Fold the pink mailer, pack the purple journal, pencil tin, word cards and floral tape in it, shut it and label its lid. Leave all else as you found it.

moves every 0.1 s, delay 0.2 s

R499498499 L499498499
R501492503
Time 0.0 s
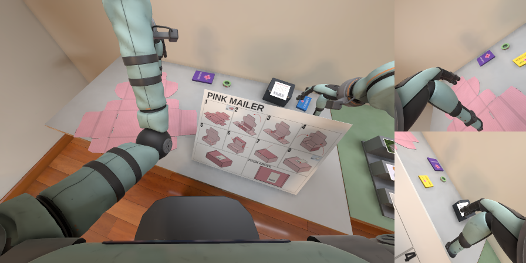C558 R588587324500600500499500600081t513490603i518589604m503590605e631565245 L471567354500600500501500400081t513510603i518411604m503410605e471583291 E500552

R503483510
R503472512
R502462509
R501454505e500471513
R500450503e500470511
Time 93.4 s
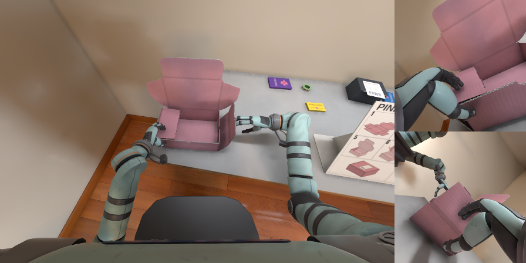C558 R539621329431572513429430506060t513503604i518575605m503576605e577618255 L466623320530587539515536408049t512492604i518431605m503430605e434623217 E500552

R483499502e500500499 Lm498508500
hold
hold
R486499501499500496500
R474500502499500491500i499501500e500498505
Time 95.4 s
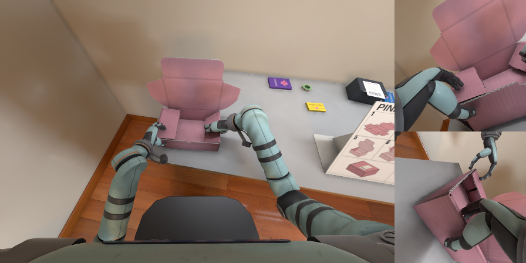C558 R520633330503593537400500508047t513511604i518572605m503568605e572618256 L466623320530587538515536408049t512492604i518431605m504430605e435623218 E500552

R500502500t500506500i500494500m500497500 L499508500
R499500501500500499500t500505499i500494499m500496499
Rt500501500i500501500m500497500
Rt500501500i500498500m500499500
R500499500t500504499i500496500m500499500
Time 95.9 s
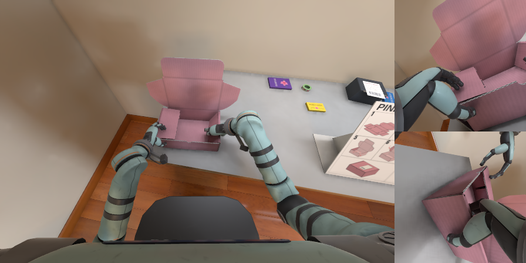C558 R521635330509590542401507508035t513518604i518567605m503564605e572619254 L466623320530587539515536408049t512492604i518431605m504430605e435623218 E500552

Rt500505499i500494500m500498500 Lm498508501
Rt500505500
Rt500505500i500494500m500497500
Rt500506499i500494499m500497499
R502500501500500502500t500508498i500492499m500496499
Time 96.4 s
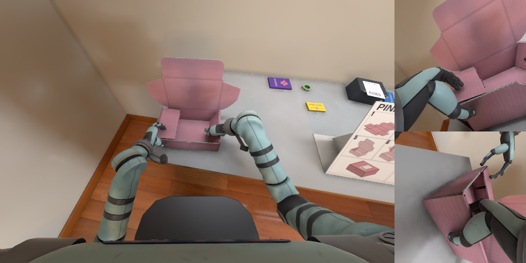C558 R521635330509590542401507508030t513521604i518565605m503563605e572619254 L466623320530587539515536408049t512492604i518431605m504430605e435623217 E500552

R504501502500500504500t501509498i500492499m500496499
R505502501500500504500t501509498i500492499
R505502501500500504500t501509498i500492499m500496500
R504502501t501508498i499491498m500495499 Lm498509500
Rt501508498i499489498m500494499
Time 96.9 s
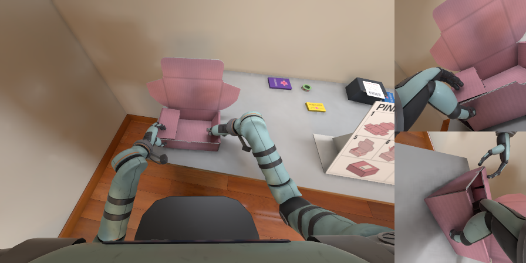C558 R522635330504591542400500508022t513527603i518562605m503560605e574619252 L466623320530587539515536408049t512492604i518431605m504429605e435623218 E500552

Ri499488497
Rt501509497m500493498
Rt501510497i500488497
Rt502511496i500487497
R502501502t502512496m501493498
R502498502t502513496i500486497 Lm497510500
R501496501t502513495i500485496 L499507501
R501496501t501514495i499484496m500492498
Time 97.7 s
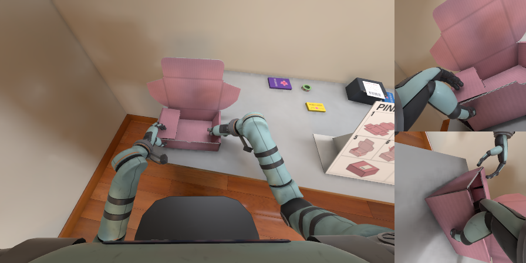C558 R523635331503591542400499508020t513528603i518561605m503560605e574619252 L466623320530587539514536408049t512492604i518431605m504429605e435623218 E500552

Rt501515494m500491497
Rt501516494i499483495
hold
Rt502517493i500482495m500490497
Rt502518492i499481494
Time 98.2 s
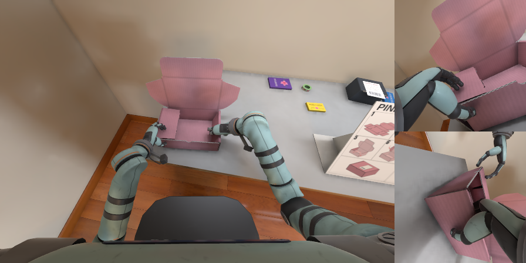C558 R523634330503591542400500508019t513529603i518561605m504560605e574619253 L466623320530587539514536408049t512492604i518431605m503430605e435623218 E500552

hold
Rt502520491i499480493m500489496
Lm499510500
R502498501t503523490i500478493m501487496
R502496502t503523489
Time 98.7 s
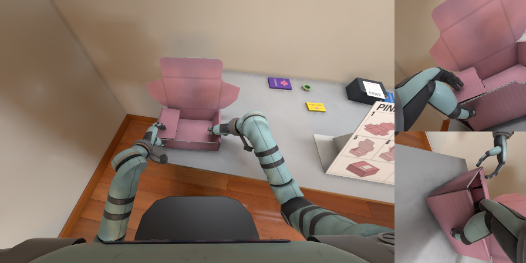C558 R523634330503591542400500508016t513530602i517559604m503558604e574619253 L466623320530587539514536408049t512492604i518431605m503430605e435623218 E500552

R502496502t503524489i499480493m501489497
Rt503524488i499482493m500490497
R499498500t503521489m500491497
Rt503523487i499482492m500490496
Rt502517492i498487495m500493497 L500507500
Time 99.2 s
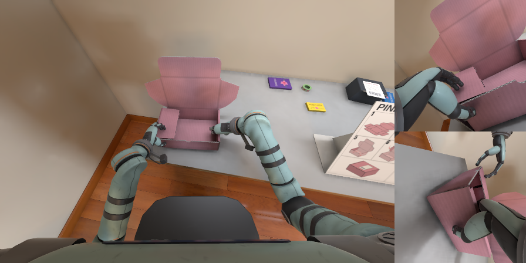C558 R524633331503591542400500508004t514535602i519551603m504552604e575619253 L466623320530587539515536408049t512492604i518431605m503430605e435623217 E500552

hold
Rt502517492
Rt502519492i499486495m500491497 Lm500510500
hold
R500501501t502514494i500489496m500493497
R500504501t502513494i500490496m500494497
R500507500t501513495i500491497m500494498e495502495
R500508500500501500500t500506498i499495499m500496499
R499507500t500505499i499496499m500497499
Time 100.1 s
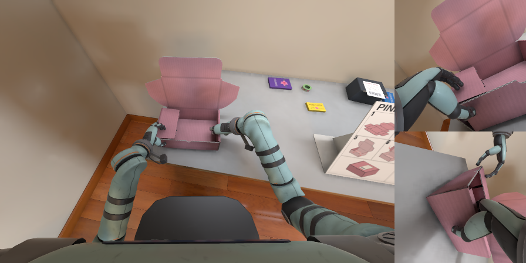C558 R524635331503591542400500508004t513534603i518551604m504551604e574619252 L466623320530587539515536408049t512492604i518431605m504430605e435623217 E500552

R499510501t501506498
R500509501t502509497i500494498m500496499 Lm498510499
Rt503510496
Rt503509497
Ri500495499 L499508501
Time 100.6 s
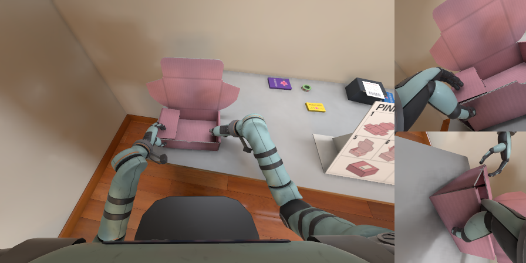C558 R524638331504591542400500509005t512533603i517550604m504551604e573620251 L466623320530587539515536408049t512492604i518431605m504430605e435623218 E500552

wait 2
R500507501t503508497m500497499
R500513501i500496498 Lm497510499
R500514501t502509497i500496498
hold
R501511501 Lm497511500
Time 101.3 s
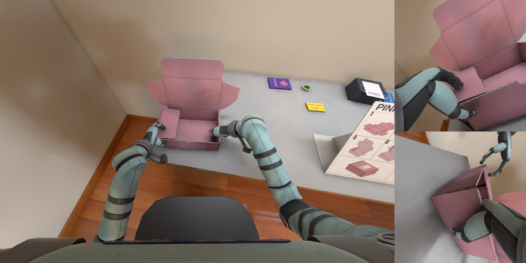C558 R523639332503591542400499509005t511532603i517549604m503550604e573620252 L466623321531587539514536408049t512492604i518431605m504429605e434623218 E500552

L499508501
Rt503509497 Lm498512500
R501508501t501504499i500498500m500499500
R501503501t501500500i500501500m500501500
R501498502t500499500
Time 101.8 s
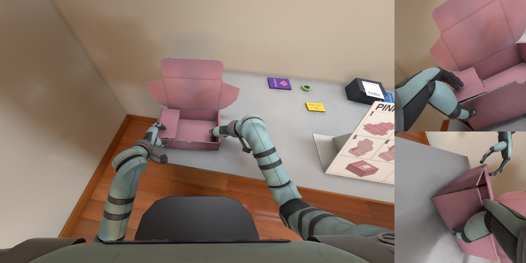C558 R523639331504591541400500510006t511532603i517550604m503550604e573620252 L466623320531587539514536408049t512492604i518431605m503429605e434623218 E500552

R501493502t500498500i500501500m500502500 L499509502m498512499
R501481501t500498500i500502500m500502500
R500466500t500496500i500503500m500503500e503496512
R499458500t501488501i500511501m500509500e502493519 Lm499511500
R499457501t501491501i500509501m500507500e505490523
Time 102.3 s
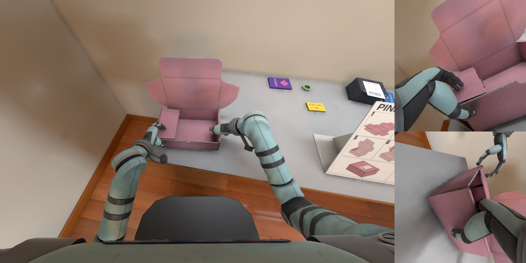C558 R524630331504591542400500509012t511529603i517553604m503554605e575619254 L466623320530587539515536408048t512492604i518431605m503431604e434623217 E500552

R496462501498500500500t501493500e504488526
R491472501494500500500t501491500i500508500m500506500e501487527 Li500499500m499510501
R484484502490500500500t501487500i500512500m500511500e496487527 L497508500498505498500t500506500i500494500m498504502e480499504
R478496503486500501500t501484500i500515500m500514500e490488526 L494507501500512496500t500509500i500490500m498498502e456495507
R473504504483500502500i500509500e486489523 L493507501501516495500m498496502e446490509
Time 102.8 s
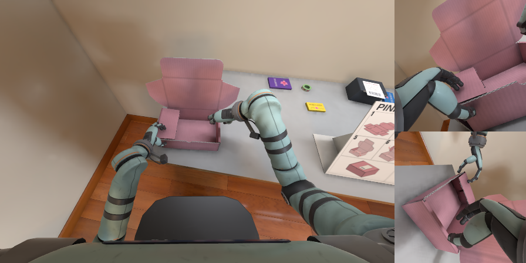C558 R520613331504594535400501509039t512515604i517567605m503565605e575612268 L466623320532586539512537408050t512492604i518429605m503431605e431623218 E500552

R472506504482500502500t500493500i500503500e484489522 L492506502501517494500m498493502
R475509503484500502500 L493504502502518494500m498492502
R480514502486500502500 L493502502502518495500t501499500i500502500m499495501
R486521501491500501500e492498503 L491499502503517496500t501503500i500497500m499492500
R494529500496500501500e500502496 L489497500505517497500t500505500i500495500m500491499
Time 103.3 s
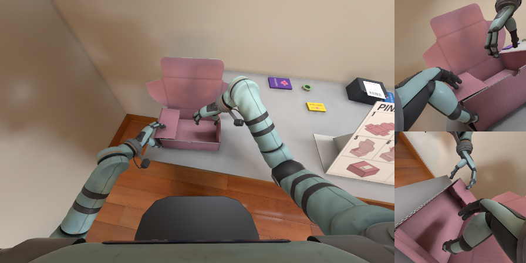C558 R507618331501600504400501509060t513503604i517576606m503575605e568607278 L463623320551580531486543411066t512500604i518421605m502423607e402613223 E500552

R499532498 L486496499506517499500m500491499
R501530498500500500500 L486496499506516501500m501494499
R501527499e500505492 L489496500505514501500t500500501i500501500m501498499
R501520499e502503495 L489498502504510502500t500499500i500501500m502503499
R502511500 L482499505502505504500m501504500
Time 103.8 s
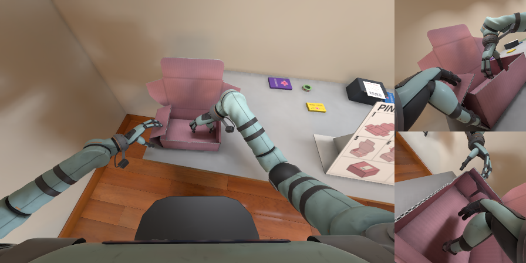C558 R505635331501600500400501509061t513503604i517576606m503575605e568610274 L458622320561576522461553424078t512505604i518416605m502413606e374582242 E500552

R501507499 L484496503502505503500
R501506498 L490496500502507502500m500502500
R501508498 L490497501502510503500t500496500i500505500m500504500
R501510499 L486497505504513505500t500494500m500505500
R501509499e502500500 L484498507505515506500i500505500m500505500
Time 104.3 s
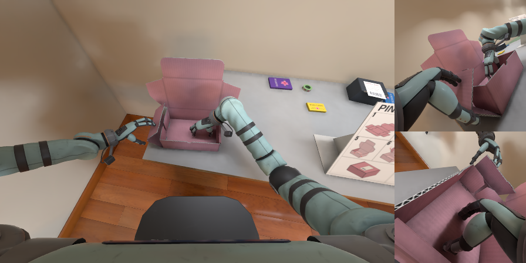C558 R505641331501600500400501509061t513503604i517576606m503575605e568611272 L449622322559579519449554433073t512503604i518418605m503417605e370556258 E500552

R501509499e503500501 L486499509506516505500i500501500m500501500
Rm500502501 L488499511508517504500i500501500m500502500
L488499513509517503500
Ri501502500 L489499513509516503500t500498500m500501500
Rm500503501 L492499512509516503500t500499500i500502500m500502500
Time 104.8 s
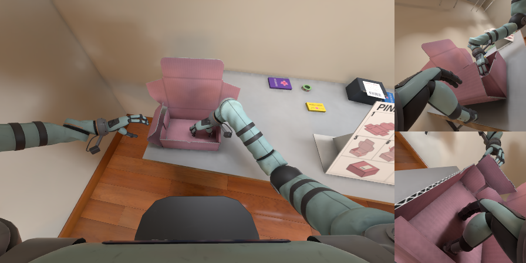C558 R505641332499600500400499509060t512502604i517574605m503574605e568611273 L440621328557581512427557462063t512498604i518423605m503422605e374549268 E500552

Rt501502501 L495499512509516502500
Ri501503500m500504501 L497499513509515502500i500501500
L498499513510515501500
Rm500505501 L499499512510516501500
Ri500504500 L499499511508513501500
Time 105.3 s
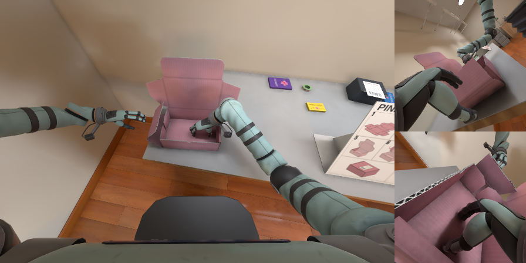C558 R505641332500600501400500509060t513502605i518575605m504574605e568610273 L437621334558581510419558493061t512497604i518424605m503424605e380553278 E500552

Rt501502500 L500498506504507501500
R502509499m500505502
Rm500505502
Rt500502500m499505502
Rm499506502
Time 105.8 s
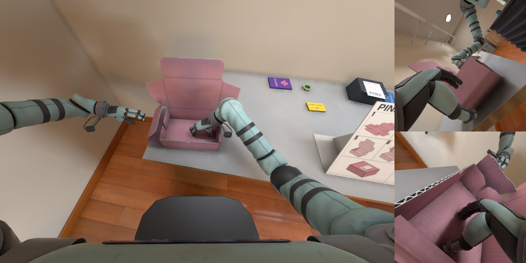C558 R505641332500600501400500509061t513503605i518577605m504575605e568610273 L437621337558581509418557508061t512497604i518424605m503424605e383554282 E500552

Ri500499500
Ri500498500
Rm499507502
hold
Ri500499500m499508502
hold
Rt501503500 L502499500
L512501500498500499500
Rm499509501 L526503500496501498500e510503511
L532504500496502495500
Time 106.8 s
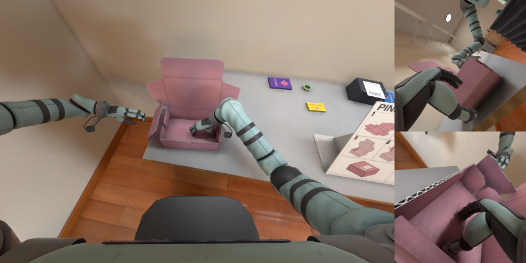C558 R505641332499600501400499509061t513502604i518576605m504575605e569611273 L437621337558581508419558507061t512497604i518424605m503424605e384555282 E500552

Rm499509502 L533503499497501491500
Rt501503501m499509502 L533502498498500492500
L533501498499500495500
L531500498500500502500
Rm499510502 L528499498501500510500t500498500i500502500m500502500
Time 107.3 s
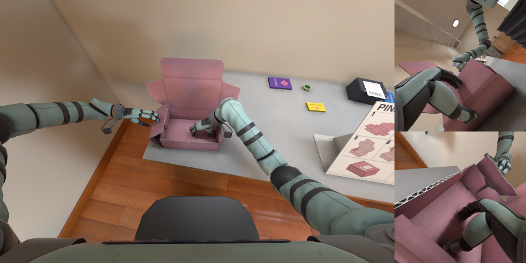C558 R505641332499600501400499509060t513503604i518576605m504575605e568611273 L455623336567574503426567505061t512497604i518424605m503424605e389560287 E500552

L522500498501500515500t500493500i500504500
L517502499502500517500t501482499i500510500m500505499
L512504499504499517500t502474497i500515499m500508499
Rm499510501 L508505499505498517500t501482499i500510500m500505500
Rm499511501 L506506499507498517500t501489499i500504500m500502500
